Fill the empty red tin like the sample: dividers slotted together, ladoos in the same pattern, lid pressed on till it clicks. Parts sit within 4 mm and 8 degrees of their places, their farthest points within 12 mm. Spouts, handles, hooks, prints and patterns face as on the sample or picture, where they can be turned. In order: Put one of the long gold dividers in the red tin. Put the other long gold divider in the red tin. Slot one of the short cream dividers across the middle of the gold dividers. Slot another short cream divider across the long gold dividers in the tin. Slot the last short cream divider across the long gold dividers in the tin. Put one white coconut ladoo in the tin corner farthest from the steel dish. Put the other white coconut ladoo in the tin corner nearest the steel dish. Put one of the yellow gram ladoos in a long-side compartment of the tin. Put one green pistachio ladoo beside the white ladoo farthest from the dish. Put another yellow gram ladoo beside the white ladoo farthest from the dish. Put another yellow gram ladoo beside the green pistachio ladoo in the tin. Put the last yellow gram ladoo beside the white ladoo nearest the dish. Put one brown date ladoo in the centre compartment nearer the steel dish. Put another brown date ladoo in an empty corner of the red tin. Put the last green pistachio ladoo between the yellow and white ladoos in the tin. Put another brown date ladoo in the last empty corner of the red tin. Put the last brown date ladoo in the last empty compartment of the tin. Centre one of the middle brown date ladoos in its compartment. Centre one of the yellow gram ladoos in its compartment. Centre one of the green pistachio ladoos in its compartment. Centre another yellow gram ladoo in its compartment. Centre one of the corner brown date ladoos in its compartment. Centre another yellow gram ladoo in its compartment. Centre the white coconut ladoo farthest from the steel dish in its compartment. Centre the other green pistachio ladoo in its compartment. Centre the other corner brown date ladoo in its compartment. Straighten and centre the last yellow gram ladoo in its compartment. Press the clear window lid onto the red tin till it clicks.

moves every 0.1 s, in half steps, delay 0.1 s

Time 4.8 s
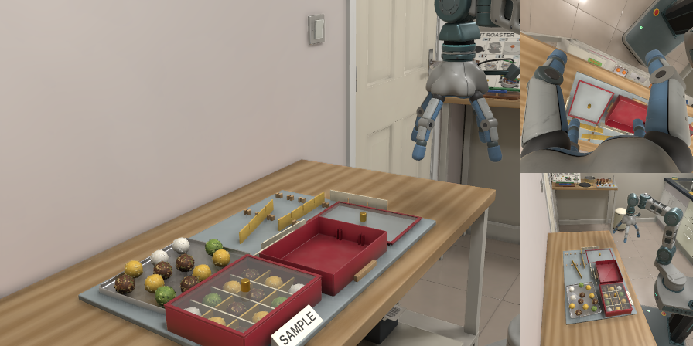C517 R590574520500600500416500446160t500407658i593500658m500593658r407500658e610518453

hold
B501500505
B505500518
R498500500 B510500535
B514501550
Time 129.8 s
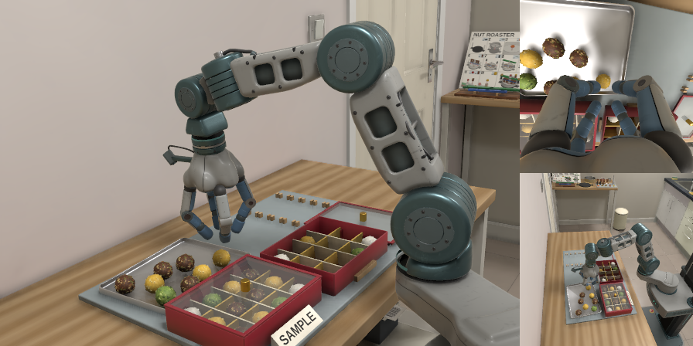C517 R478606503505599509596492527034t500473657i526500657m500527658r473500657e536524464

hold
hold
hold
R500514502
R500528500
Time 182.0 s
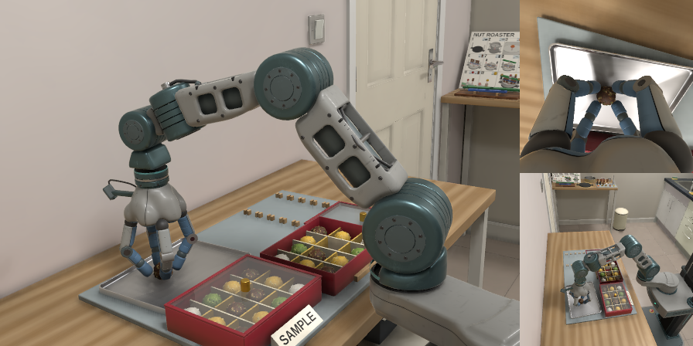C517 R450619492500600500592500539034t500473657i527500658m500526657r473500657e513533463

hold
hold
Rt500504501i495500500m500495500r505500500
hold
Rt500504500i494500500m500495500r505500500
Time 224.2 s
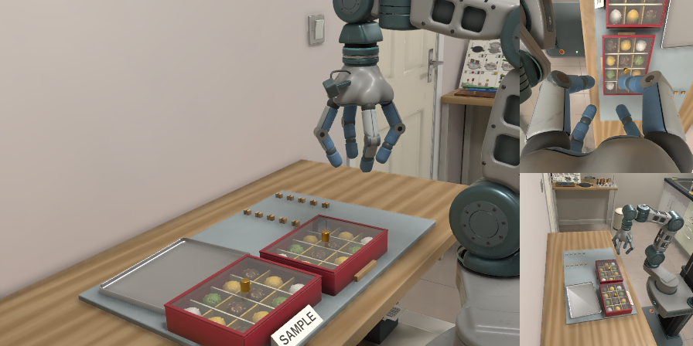C517 R541570493499600501485499599060t500460657i539500658m500539657r460500657e596518447

done
